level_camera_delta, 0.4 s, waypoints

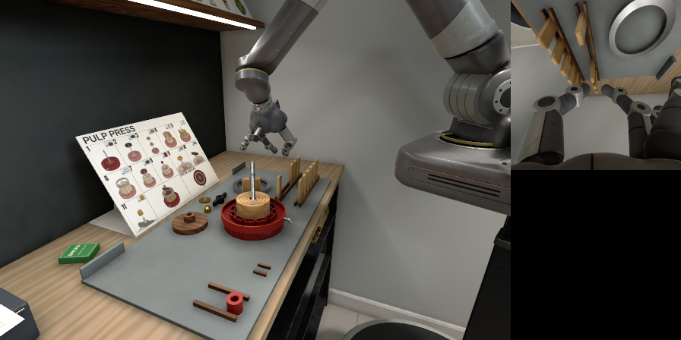R 74 261 888, 30 85 43, -81 -1 58, 19, tips 0 -22 176, 30 124 157, 0 20 178, -30 121 161. Base. Camera 429, -1 35 94, 100 2 0

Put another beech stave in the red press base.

R546534551500478499501t500500500i500500500m500500500r500503497 B500500500
